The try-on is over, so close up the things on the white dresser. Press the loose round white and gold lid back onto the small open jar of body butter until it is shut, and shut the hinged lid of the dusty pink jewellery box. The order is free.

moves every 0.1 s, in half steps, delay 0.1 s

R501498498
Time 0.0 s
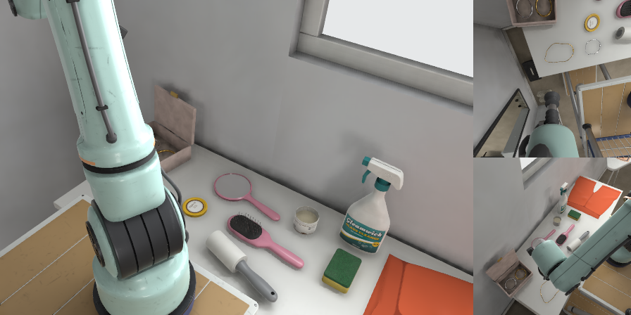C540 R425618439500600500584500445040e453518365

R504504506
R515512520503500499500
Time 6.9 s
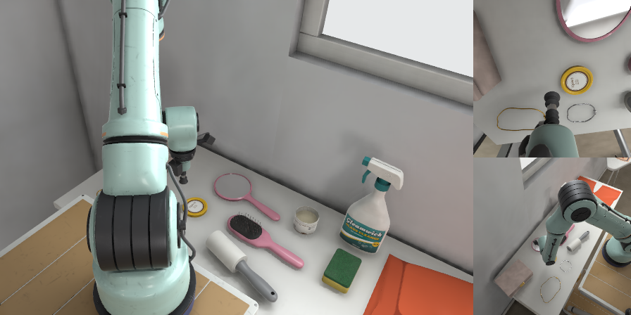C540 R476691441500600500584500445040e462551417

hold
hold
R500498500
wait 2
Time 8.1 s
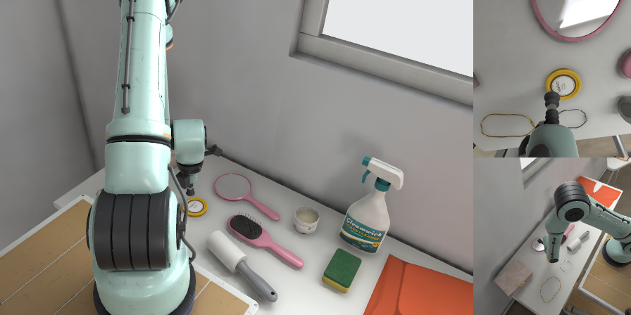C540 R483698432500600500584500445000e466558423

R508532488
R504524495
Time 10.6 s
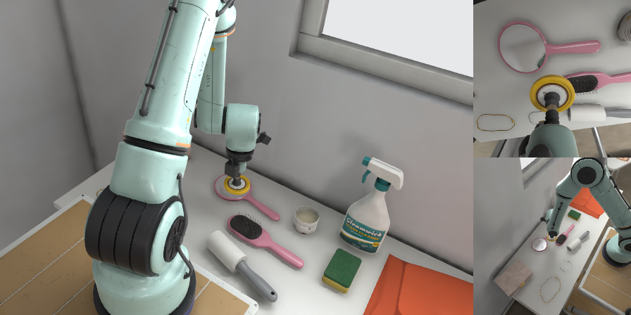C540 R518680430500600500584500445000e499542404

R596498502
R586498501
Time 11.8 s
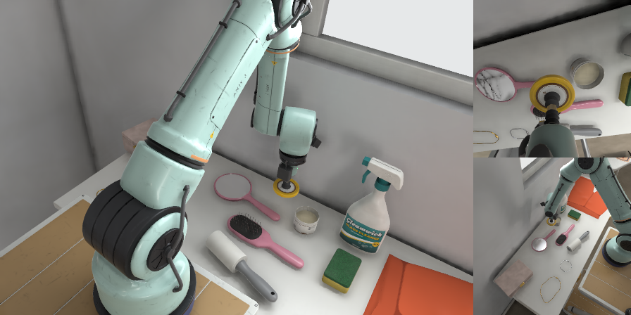C540 R547682428500600500584500445000e519547398

R550520456
R553524454
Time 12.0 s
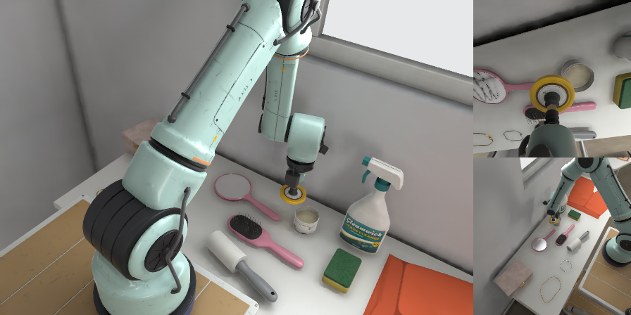C540 R553684424500600500584500445000e523549396

R550526457
R530528472
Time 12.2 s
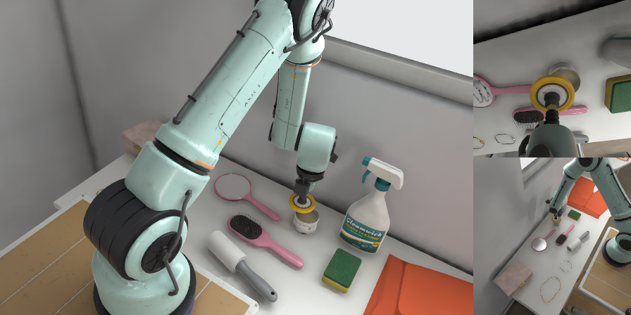C540 R558687419500600500584501445000e528551394

R510528489
R501526498
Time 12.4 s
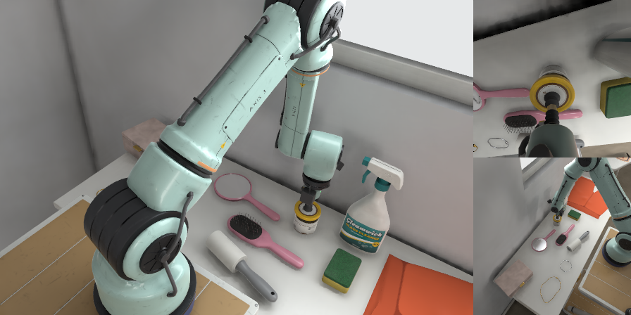C540 R560691418500600500584501445000e530554395

R500520500
R498516499
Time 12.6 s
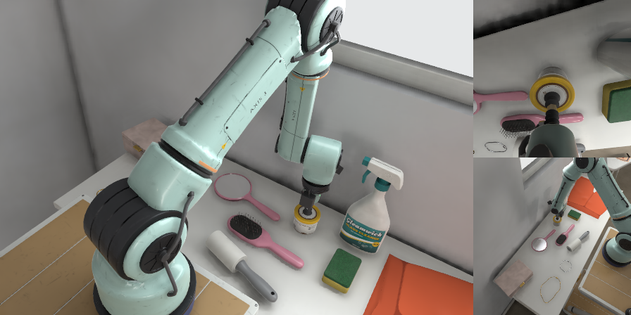C540 R560693418500600500584500445000e531556397

R498514499
R498520499
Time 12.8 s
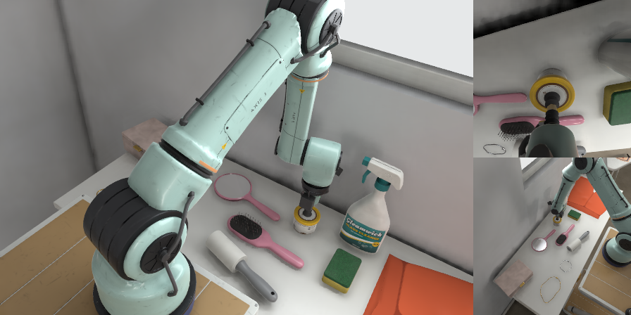C540 R560694418500600500584500445000e531556397

R499522497
R499520497
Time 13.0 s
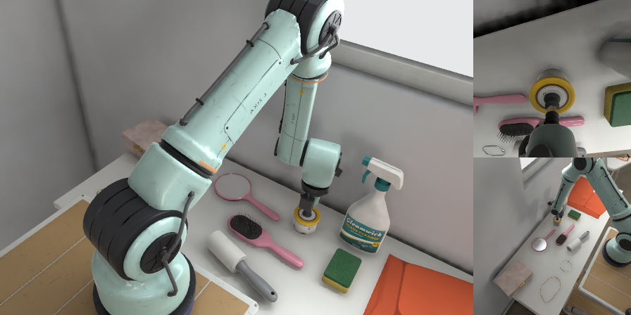C540 R560695418500600500584500445000e531557398

R499514497
R499504497
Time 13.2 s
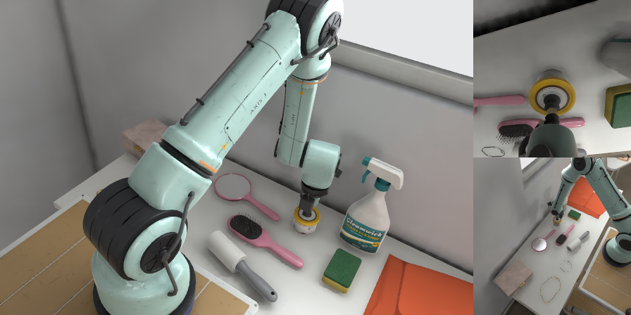C540 R560695418500600500584500445000e531558398

R498496499
R498486499
R498480499
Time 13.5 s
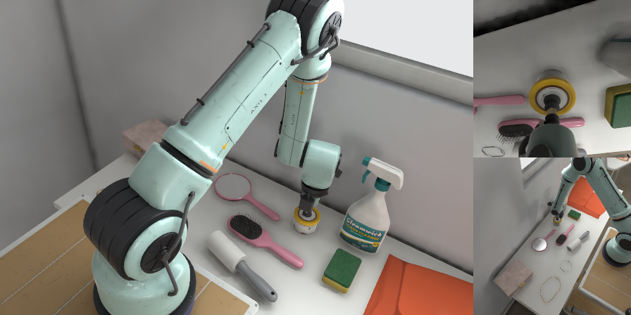C540 R560695418500600500584500445000e531557398

R499484497
hold
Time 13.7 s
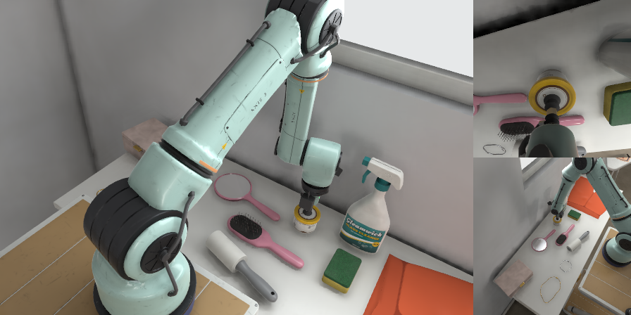C540 R560693418500600500584500445000e531556397

hold
hold
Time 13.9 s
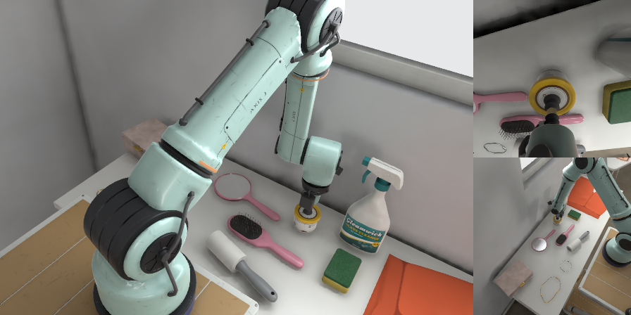C540 R560693417500600500584500445000e531555397

R500502500
R500508500
R498510499
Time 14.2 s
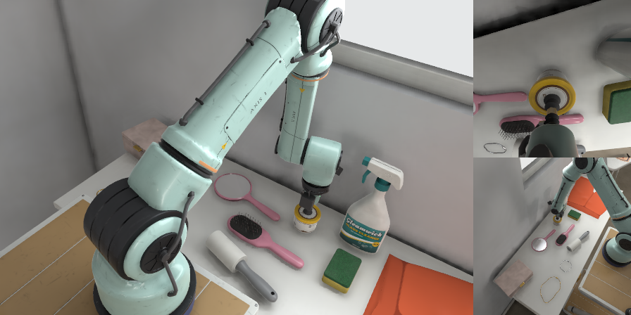C540 R560694418500600500584500445000e531556397

R498508499500500500530
hold
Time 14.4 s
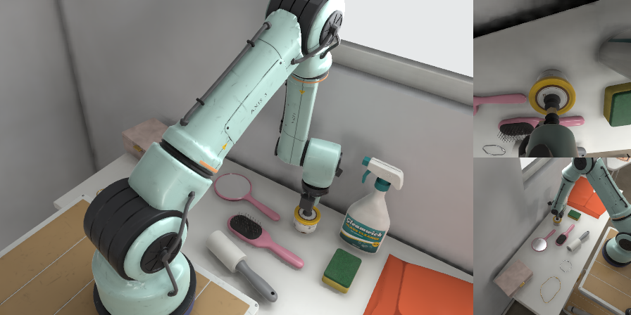C540 R560695418500600500584500445000e531557398

hold
hold
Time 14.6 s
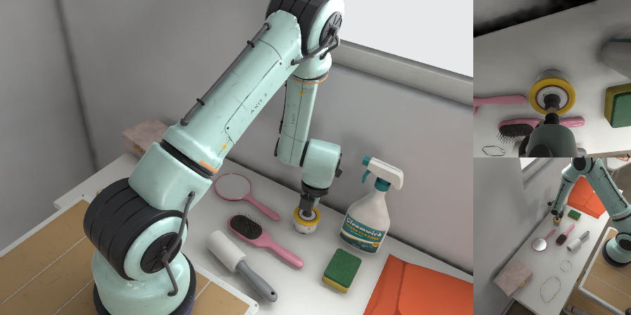C540 R560695418500600500584500445040e531557398

hold
hold
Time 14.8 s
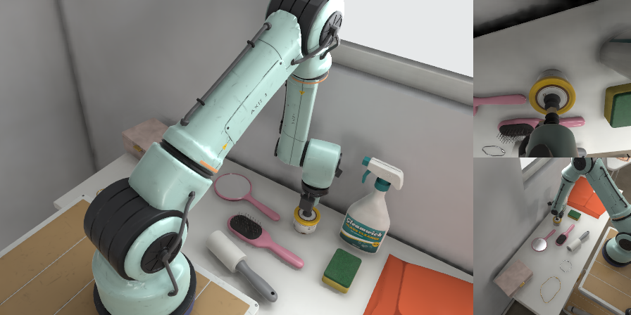C540 R560695418500600500584500445040e531557398

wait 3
R499498497
R499492497
R497478497
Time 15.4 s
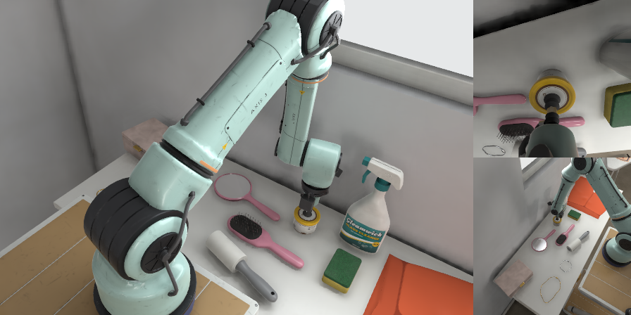C540 R560694418500600500584500445040e531557398

R497462497
R495436496
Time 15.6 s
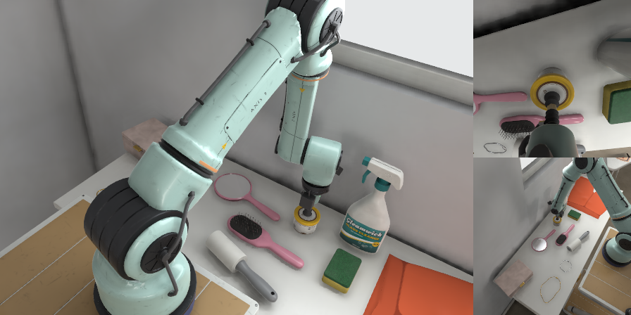C540 R560690417500600500584500445040e530554395

R494416494
R489412490
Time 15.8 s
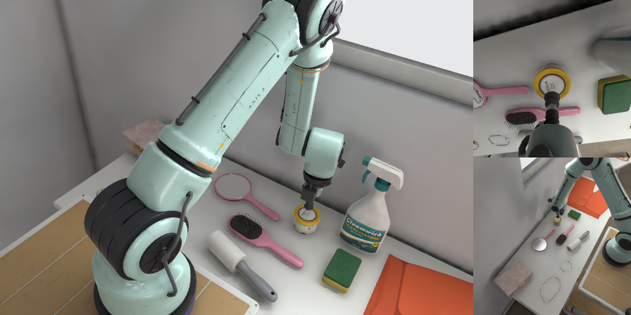C540 R559681417500600500584500445040e527547390

R487418489e474442445
R489436490e479458455
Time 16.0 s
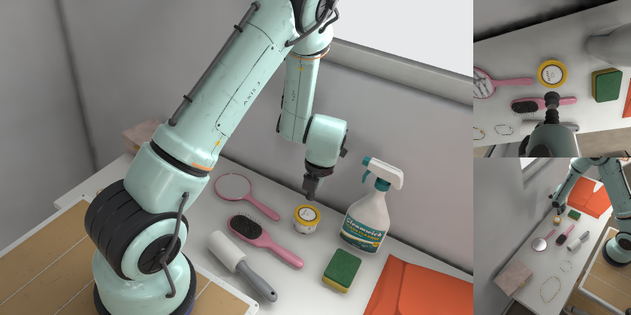C540 R558673416500600500584500445040e524540384

R494458494e484474472
R495478496e492488487
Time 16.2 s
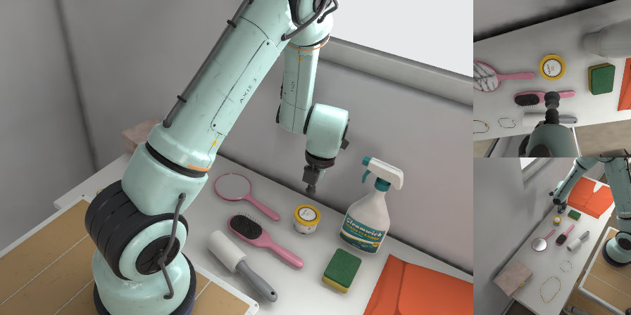C540 R557668415500600500584500445040e522537381

Re499496496
hold
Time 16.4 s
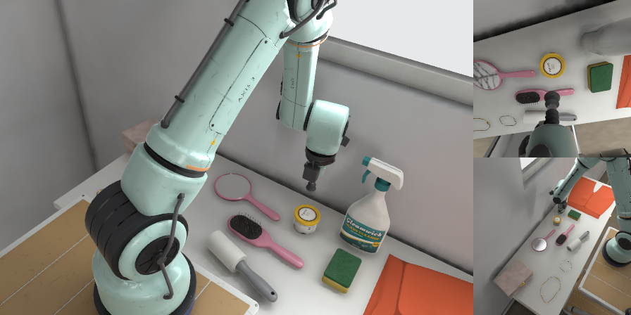C540 R557667415500600500584500445040e522537380

hold
hold
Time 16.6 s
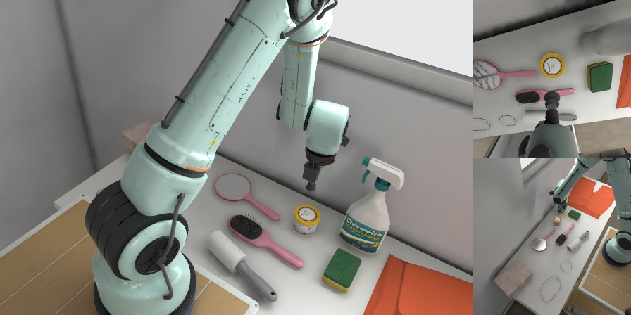C540 R557667415500600500584500445040e522537380

hold
hold
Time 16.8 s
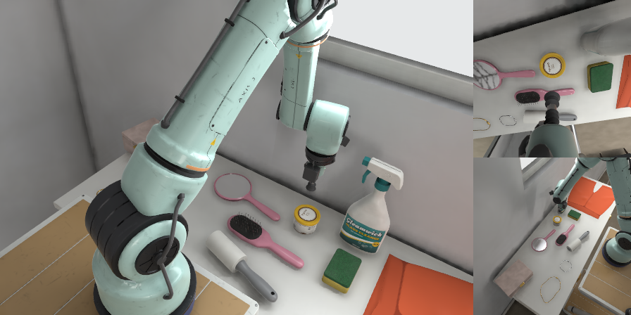C540 R557667415500600500584500445040e522537380

hold
hold
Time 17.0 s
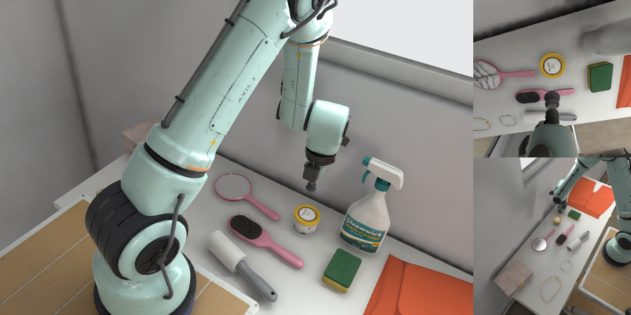C540 R557667415500600500584500445040e522537380

hold
hold
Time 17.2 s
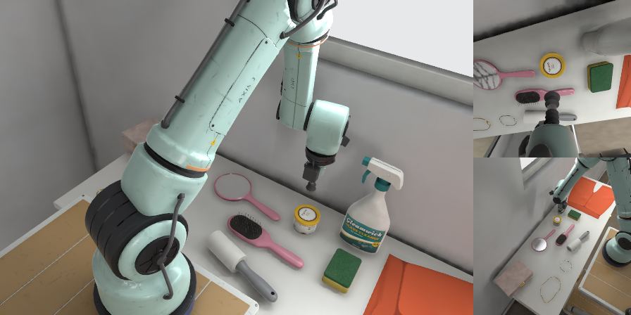C540 R557667415500600500584500445040e522537380

done
